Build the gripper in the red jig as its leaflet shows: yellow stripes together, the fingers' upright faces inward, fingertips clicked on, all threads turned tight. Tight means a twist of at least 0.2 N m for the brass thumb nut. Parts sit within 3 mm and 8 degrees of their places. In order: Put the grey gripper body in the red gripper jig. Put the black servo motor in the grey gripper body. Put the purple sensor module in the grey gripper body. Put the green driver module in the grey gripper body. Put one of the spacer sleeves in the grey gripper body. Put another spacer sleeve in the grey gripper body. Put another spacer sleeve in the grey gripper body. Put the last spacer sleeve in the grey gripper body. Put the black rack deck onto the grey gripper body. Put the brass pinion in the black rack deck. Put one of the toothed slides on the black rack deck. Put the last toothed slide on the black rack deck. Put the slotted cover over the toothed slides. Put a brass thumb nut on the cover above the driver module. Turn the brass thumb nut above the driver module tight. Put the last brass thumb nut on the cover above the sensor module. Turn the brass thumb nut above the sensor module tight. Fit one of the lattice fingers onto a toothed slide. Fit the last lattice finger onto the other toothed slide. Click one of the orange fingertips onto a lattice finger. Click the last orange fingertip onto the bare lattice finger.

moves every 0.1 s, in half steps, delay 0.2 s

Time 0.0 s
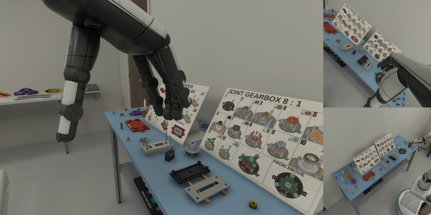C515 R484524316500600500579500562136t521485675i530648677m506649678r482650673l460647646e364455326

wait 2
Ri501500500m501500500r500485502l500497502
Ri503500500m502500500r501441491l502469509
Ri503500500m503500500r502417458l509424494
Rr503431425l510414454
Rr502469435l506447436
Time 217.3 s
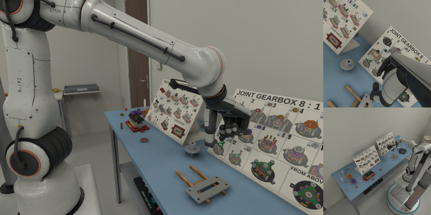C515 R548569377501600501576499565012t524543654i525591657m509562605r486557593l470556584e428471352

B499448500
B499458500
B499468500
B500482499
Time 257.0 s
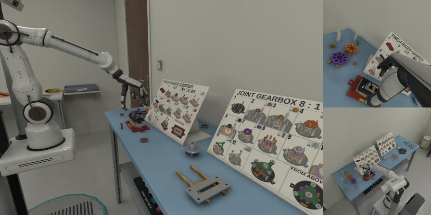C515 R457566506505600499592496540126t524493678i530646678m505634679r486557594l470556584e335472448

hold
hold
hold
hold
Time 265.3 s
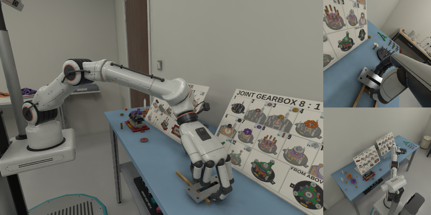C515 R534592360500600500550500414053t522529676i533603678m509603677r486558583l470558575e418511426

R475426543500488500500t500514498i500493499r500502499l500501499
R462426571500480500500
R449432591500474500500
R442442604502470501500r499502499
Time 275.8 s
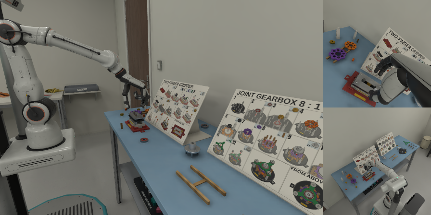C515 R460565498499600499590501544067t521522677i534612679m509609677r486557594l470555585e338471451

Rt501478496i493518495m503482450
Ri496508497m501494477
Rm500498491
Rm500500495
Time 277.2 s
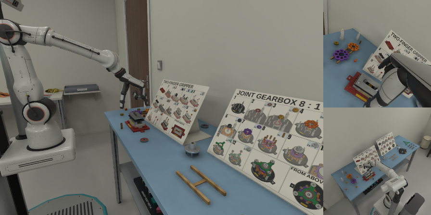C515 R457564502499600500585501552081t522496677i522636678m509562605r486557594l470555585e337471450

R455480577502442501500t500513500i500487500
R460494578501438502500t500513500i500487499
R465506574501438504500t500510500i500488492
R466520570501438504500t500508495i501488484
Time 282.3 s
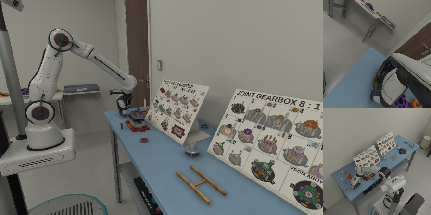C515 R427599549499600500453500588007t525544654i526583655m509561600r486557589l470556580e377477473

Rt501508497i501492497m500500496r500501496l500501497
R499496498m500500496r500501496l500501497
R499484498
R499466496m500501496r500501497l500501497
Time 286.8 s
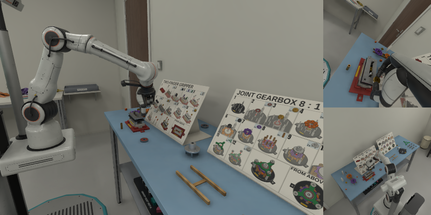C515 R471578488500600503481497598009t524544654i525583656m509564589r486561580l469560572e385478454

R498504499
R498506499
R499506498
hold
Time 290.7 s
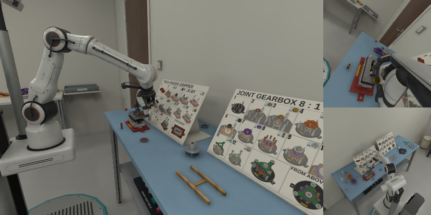C515 R471580489500600503481497598006t509545654i540582657m509563599r486559588l469558579e386478454

Ri496494498
Rt507504498i496495497
Rt508504498i495495497
Rt509504498i494496497
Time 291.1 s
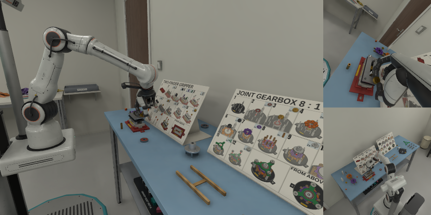C515 R471580489500600503481497598001t511549654i538579656m509563599r486559588l469558579e386478454

Rt510504498i494496497
Rt510505498i494495497
Rt510506497i495494496
Rt509507497
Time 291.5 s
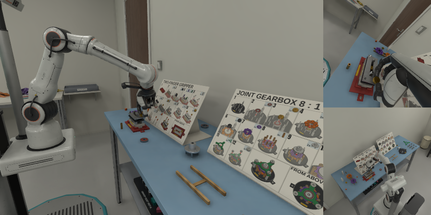C515 R471580489500600503481497598005t516546655i532581657m509563599r486559588l469558579e386478454

Rt505500499i498500499
Rt503497500i499503500
Rt501496500i499505500
Rt498497500i502503500
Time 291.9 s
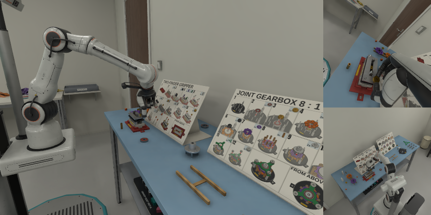C515 R471580488500600503481497598009t523543655i526583656m509563599r486559588l469558579e386478454

Rt492499500i507501500
Rt488503500i512497500
Rt487506500i512494500
Rt492507500i507494500
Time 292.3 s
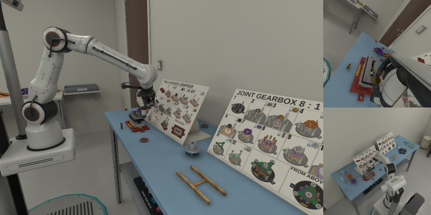C515 R471580489500600503481497598014t521539655i529587657m509563599r486559588l469558579e386478454

Rt499507499i501493499
Rt505508498i496491497
Rt506509498i494491497
Rt506505499i495494498
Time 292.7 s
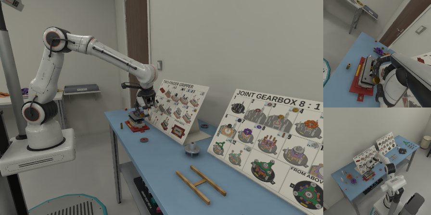C515 R471580489500600503481497598004t509547654i540581656m509563599r486559588l469558579e386478454

Rt507504499
Rt508504498i496495497
Rt509504498i495496497
Rt510504497i494496496
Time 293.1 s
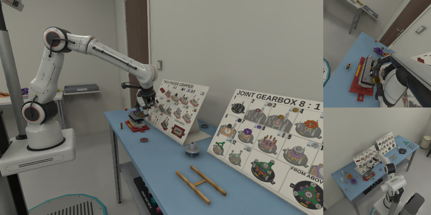C515 R471580489500600503481497598001t512548655i537579657m509563599r486559588l469558579e386478454

Rt510505497i494496496
Rt510505497i495495496
Rt509507497i496494497
Rt508507497
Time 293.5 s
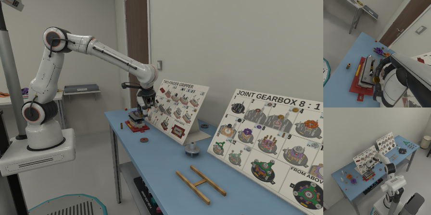C515 R471580489500600503481497598006t517545654i531582656m509563599r486559588l469558579e386478454

Rt503499500i498502500
Rt502496500i500505500
Rt500496500
Rt496498500i505502500
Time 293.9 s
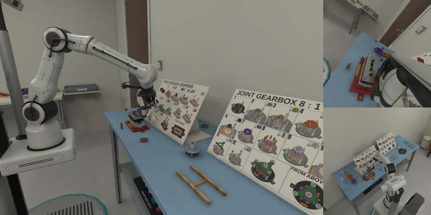C515 R471580488500600503481497598009t523543654i526583656m509563599r486559588l469558579e386478454

Rt490502500i510498500
Rt487505500i513495500
Rt489506500i509494500
Rt496507499i503494499
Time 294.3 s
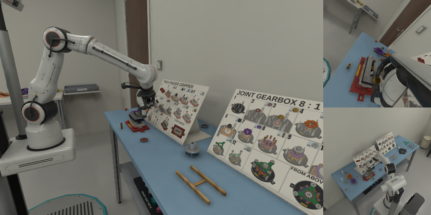C515 R471580489500600503481497598014t519540655i531587657m509563599r486559588l469558579e386478454

Rt502508499i497492498
Rt506509498i495491497
Rt507506499
Ri496495498
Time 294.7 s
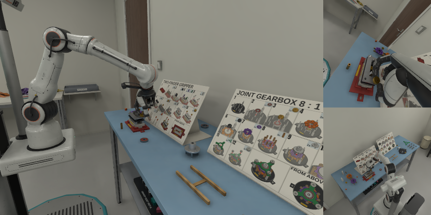C515 R471580489500600503481497598002t510548654i539579656m509563599r486559588l469558579e386478454

Rt507504498i495495497
Rt508504498i494496497
Rt509504498i494496497
Rt510504498i494496497
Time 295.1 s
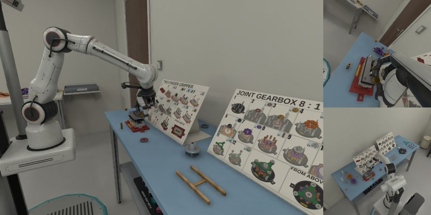C515 R471580489500600503481497598001t511548655i537579656m509563599r486559588l469558579e386478454

Rt511505497i495495497
Rt510506497i496494497
Rt509507497
Rt504500499i498501499
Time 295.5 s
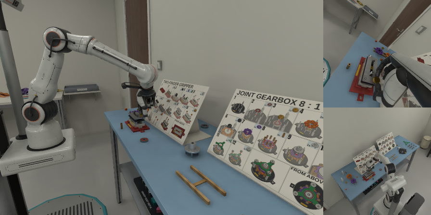C515 R471580489500600503481497598007t518544655i529582657m509563599r486559588l469558579e386478454

Rt502497500i499504500
Rt501496500i500505500
Rt498498500i503503500
Rt492500500i508500500
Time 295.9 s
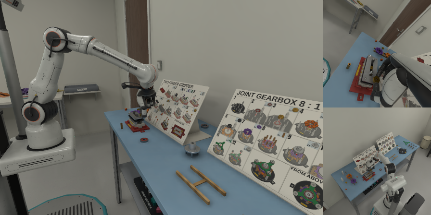C515 R471580488500600503481497598011t523541655i525585656m509563599r486559588l469558579e386478454

Rt487504500i512496500
Rt488506500i512494500
Rt494506499i506494499
Rt500507499i499493498
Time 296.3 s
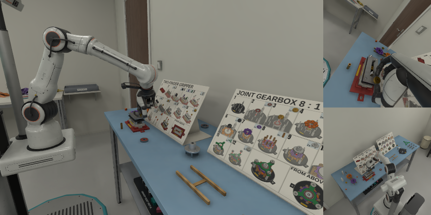C515 R471580489500600503481497598013t515541655i534586657m509563599r486559588l469558579e386478454

Rt505509498i495491497
Rt506509498i495492497
Rt507506499i496494498
Rt507505499i496495498
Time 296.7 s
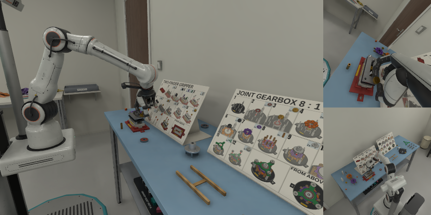C515 R471580489500600503481497598001t510548654i538578655m509563599r486559588l469558579e386478454

Rt508504498i495495497
Rt509504498i494496497
Rt510504497i494496496
Rt511505497i494495497
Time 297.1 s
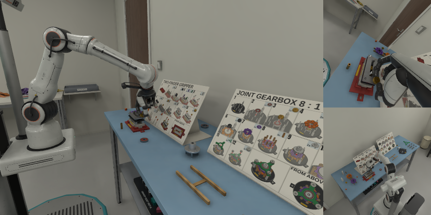C515 R471580489500600503481497598002t512548655i536579657m509563599r486559588l469558579e386478454

Rt510506497i495495497
Rt509507497i496494497
hold
Rt503498500i499502500
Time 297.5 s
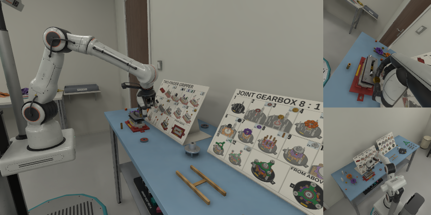C515 R471580489500600503481497598007t519544655i528582657m509563599r486559588l469558579e386478454

Rt501496500i500505500
Rt499496500i501504500
Rt494498500i506502500
Rt489502500i511498500
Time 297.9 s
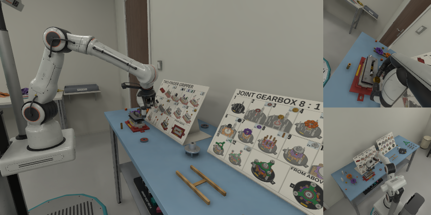C515 R471580489500600503481497598011t524541655i526585657m509563599r486559588l469558579e386478454

Rt487505499i513495499
Rt491507499i509494499
Rt498507499i502493499
R498500499t503508499i496492498
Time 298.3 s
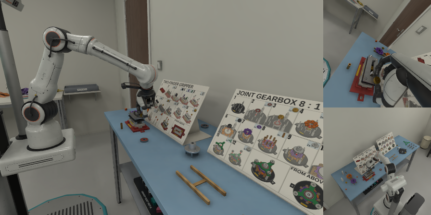C515 R471580488500600503481497598011t513542655i537585656m509563599r486559588l469558579e386478454

Rt506509499i494491498
Rt506506499
Rt507505499i496495498
Rt508504498i496495497
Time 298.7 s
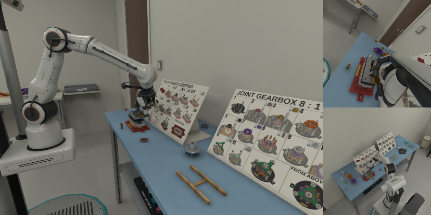C515 R471580489500600503481497598001t510549654i538578656m509563599r486559588l469558579e386478454

Rt509504498i495496497
Rt509504497i494496496
Rt510504497i494496496
Rt510505497i494495496
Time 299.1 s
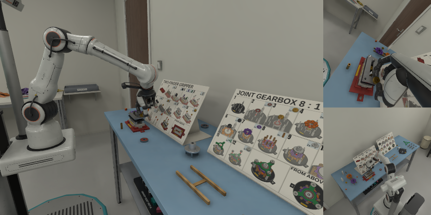C515 R471580489500600503481497598003t513547655i535580657m509563599r486559588l469558579e386478454

Rt510506497i496494497
hold
Rt504499500i499501500
Rt502496500i499505500
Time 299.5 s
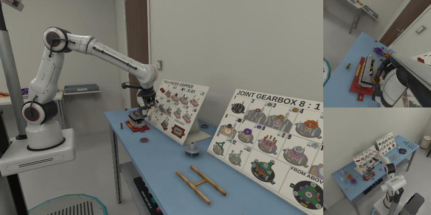C515 R471580489500600503481497598008t520543654i527582656m509563599r486559588l469558579e386478454

Rt501496500i500505500
Rt497498500i504503500
Rt490501500i509499500
Rt486505500i512496500
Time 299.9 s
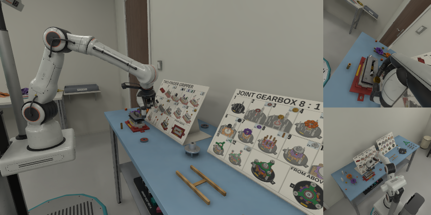C515 R471580489500600503481497598014t524539654i526587656m509563599r486559588l469558579e386478454

Rt488506500i510494500
Rt495507500i505494500
Rt502508499i499492498
Rt506509498i495491497
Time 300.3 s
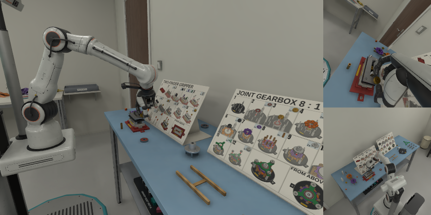C515 R471580489500600503481497598009t510543654i539584656m509563599r486559588l469558579e386478454

Rt507506499
Ri495494498
Rt507504498i495495497
Rt508504498i495495497
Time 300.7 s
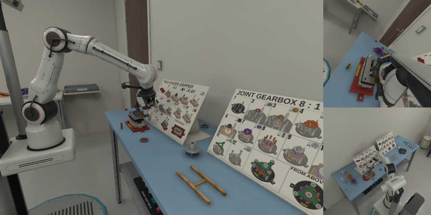C515 R471580489500600503481497598001t511549655i538578656m509563599r486559588l469558579e386478454

Rt510504498i495496497
Rt510504497i494496496
Rt510505497i494495497
Rt510506497i495494497
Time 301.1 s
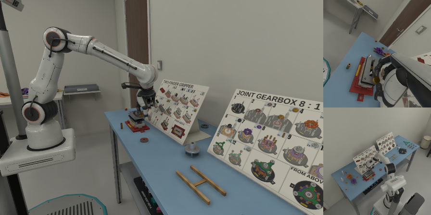C515 R471580489500600503481497598005t514546655i533581657m509563599r486559588l469558579e386478454

Ri497494497
Rt504500500i498501500
Rt502497500i499504500
Rt502496499i500506500
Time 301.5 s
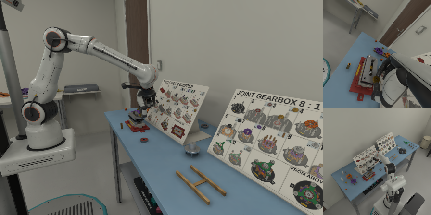C515 R471580489500600503481497598007t522543655i526582656m509563599r486559588l469558579e386478454

Rt499497499i502504500
Rt493500500i507500500
Rt488503500i512497500
Rt487506500i512494500
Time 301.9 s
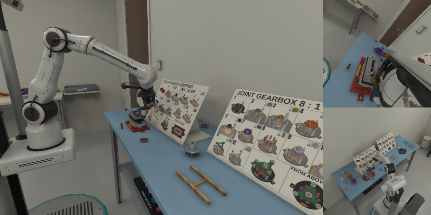C515 R471580489500600503481497598014t523540654i526587656m509563599r486559588l469558579e386478454

Rt492506500i507494500
Rt499507500i501493499
Rt505509499i496491498
Rt507509498i495491497
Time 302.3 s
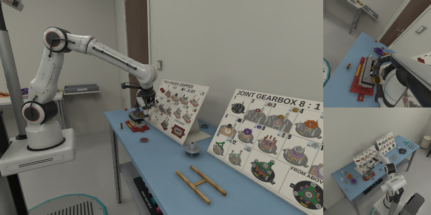C515 R471580489500600503481497598007t509545654i540583657m509563599r486559588l469558579e386478454

Rt506506498i495494497
Rt507505498
Rt508504498i495495497
Rt509504498i495496497
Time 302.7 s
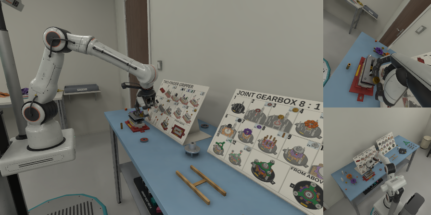C515 R471580489500600503481497598001t511549655i537579657m509563599r486559588l469558579e386478454

Rt510504498i494496497
Rt510505497i494495496
Rt511506497i495495497
Ri496494497
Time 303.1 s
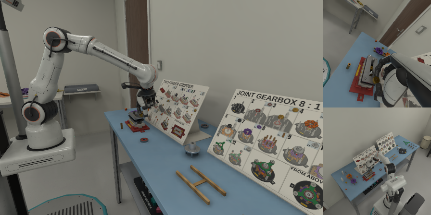C515 R471580489500600503481497598005t515546655i533581657m509563599r486559588l469558579e386478454

Rt508507497i498494497
Rt503498500i498503500
Rt502496499i500506500
Rt500496499
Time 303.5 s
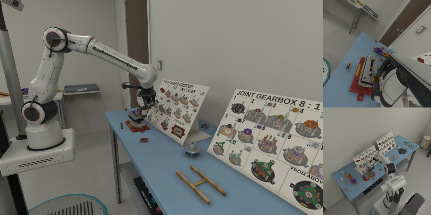C515 R471580489500600503481497598007t522544655i526582656m509563599r486559588l469558579e386478454

Rt495498500i505502500
Rt489502500i510498500
Rt487505500i513495500
Rt490506500i509494500
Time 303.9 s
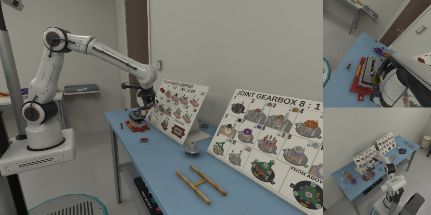C515 R471580489500600503481497598014t522539654i527587656m509563599r486559588l469558579e386478454

Rt496506500i503494499
Rt502508499i497492498
Rt506509498i495491497
Rt507506499
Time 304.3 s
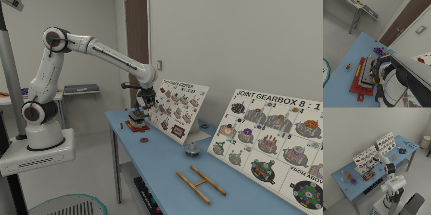C515 R471580489500600503481497598005t509545654i540582656m509563599r486559588l469558579e386478454

Ri496494498
Rt507505498i495495497
Rt508504498i494495497
Rt510504497i494496496
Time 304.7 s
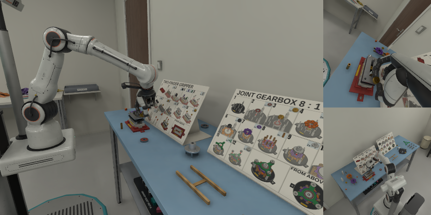C515 R471580489500600503481497598001t511548655i538579656m509563599r486559588l469558579e386478454

Rt511504497i495495496
Rt511505497i495495497
Rt510506497i496495497
hold
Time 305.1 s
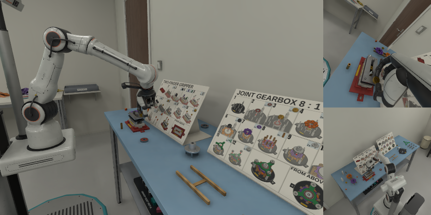C515 R471580489500600503481497598006t517545654i531581656m509563599r486559588l469558579e386478454

Rt504500500i498501500
Rt502497500i499504501
Rt501495500i499505501
Rt498497500i503504500
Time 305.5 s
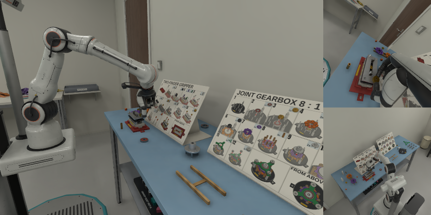C515 R471580489500600503481497598008t523543654i526582656m509563599r486559588l469558579e386478454

Rt492500500i508500500
Rt487504500i512496500
Rt487506500i511494500
Rt493507499i506494499
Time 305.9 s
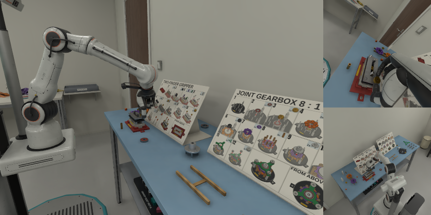C515 R471580489500600503481497598015t520539655i530587657m509563599r486559588l469558579e386478454

Rt501508499i500493498
Rt505509498i495491497
Rt506508498i494492497
Rt506505499
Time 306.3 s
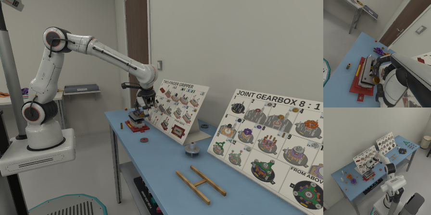C515 R471580489500600503481497598003t509547654i540580656m509563599r486559588l469558579e386478454

Rt507504499i496495498
Rt508504498i495495497
Rt510504498i495495497
Rt510504498i494495497
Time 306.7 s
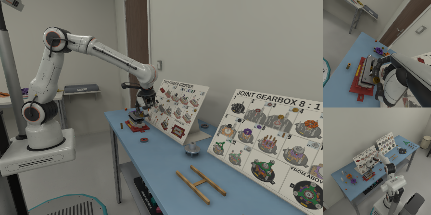C515 R471580489500600503481497598001t511549654i537579656m509563599r486559588l469558579e386478454

Rt511505498i495495497
Rt510505497i495495497
Rt509506497i497495497
hold
